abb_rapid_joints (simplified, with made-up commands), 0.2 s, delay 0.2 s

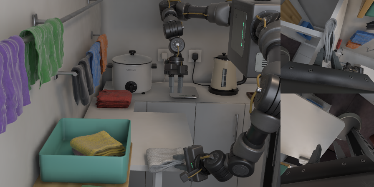R joints 92 38 -111 136 -56 -14 52, 360 -159 131, 0 31 -95, -77 -61 -19, 40. L joints 44 72 -118 101 35 24 -38, 383 339 24, 54 -77 -34, 20 -28 94, 23. Torso joints 842. Base. Camera 497 1540 645, 2 -95 -30, -100 -2 1
T_ROB_R: MoveAbsJ [92.1,38.0,-111.1,136.0,-56.4,-13.9,51.9], v10, fine, tool0;
T_ROB_R: g_MoveTo 40.1;
T_ROB_L: MoveAbsJ [44.0,71.6,-117.8,100.5,34.8,23.8,-37.9], v10, fine, tool0;
T_ROB_L: g_MoveTo 22.9;
Set_torso [841.8];
Set_base [0.0,0.0,0.0];

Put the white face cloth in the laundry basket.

T_ROB_L: MoveAbsJ [42.4,70.6,-117.6,98.3,36.3,24.6,-37.7], v50, fine, tool0;
T_ROB_L: g_MoveTo 7.5;
Set_base [0.1,0.0,0.0];
